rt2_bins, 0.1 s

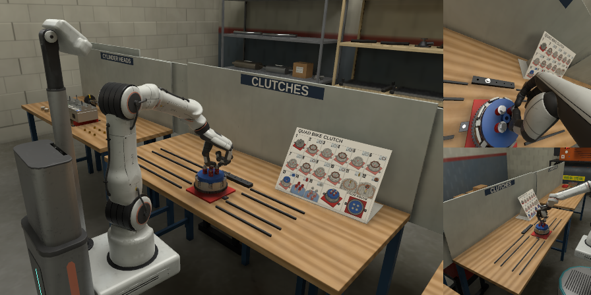R 544 119 120, -4 2 -100, 89 -46 -5, 0, tips 25 51 154, 28 79 157, 9 62 98, -14 57 88, -30 57 79. Base. Camera -379 -932 755, 62 69 -36, 75 -66 2

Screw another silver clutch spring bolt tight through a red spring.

0 128 128 128 134 136 87 254 128 128 128 128 128 128 128 128 127 128 128 127 127 129 127 128 128 128
